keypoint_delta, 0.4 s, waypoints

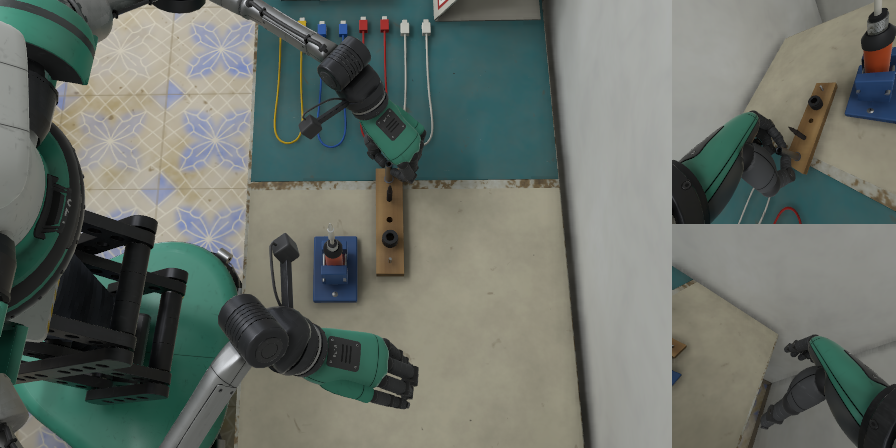R -14 1072 243, 0 100 0, 100 0 -10, 96, tips 15 -12 123, 21 106 124, 4 106 125, -13 107 122, -28 104 102. L 38 1300 617, 0 100 0, -76 0 65, 2, tips 17 -32 107, 18 -56 109, 6 -44 74, -9 -40 66, -22 -39 60. Camera 1347, -4 93 37, 100 4 0

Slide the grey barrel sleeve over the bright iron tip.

R500500500 L500491500503501497496501503t501496498i501504497m500500497r499500497l501500497
